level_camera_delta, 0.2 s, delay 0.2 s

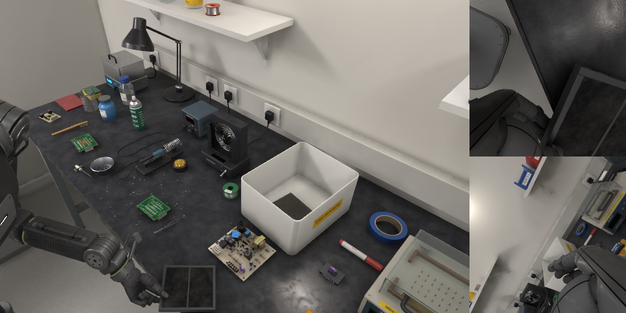R -99 445 168, -34 -14 93, 88 31 36, 81, tips 13 -10 103, 18 89 104, 3 90 105, -11 90 102, -24 88 86. L -196 835 449, 90 20 -39, 18 -98 -7, 5, tips 13 -31 104, 19 -48 105, 5 -48 105, -8 -34 52, -18 -33 47. Camera 858, -1 63 78, 100 1 0

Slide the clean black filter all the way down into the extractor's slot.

R500500500 L504458529500500500495t502482493i498509496m499508496r500500497l500500497
